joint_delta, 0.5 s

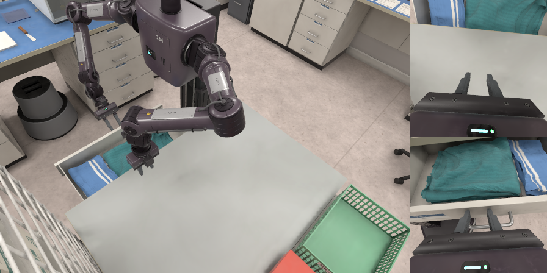R joints 60 64 -118 103 -13 15 31, 320 -155 737, 2 71 -71, 100 -3 0, 38. L joints 105 55 -118 117 -72 0 57, 410 238 913, 0 0 -100, -100 4 0, 38. Torso joints 748. Base. Camera 667 729 1816, -47 -39 -79, -70 71 7

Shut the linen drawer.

R495443500507522450536499 L499500499499502499499500 T501 B500500500
